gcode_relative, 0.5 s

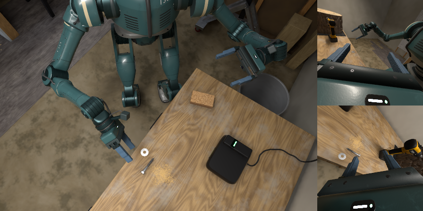R 588 -144 180, 68 45 -59, 69 -12 71, 71. L 373 249 297, 19 -98 -7, -98 -19 4, 110. Camera 739 -71 954, -38 7 -92, 17 99 1

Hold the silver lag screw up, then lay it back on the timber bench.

T1 G91 G1 X22.4 Y10.4 Z-59.2 A-16.4 B3.6 C10.1 S27.6
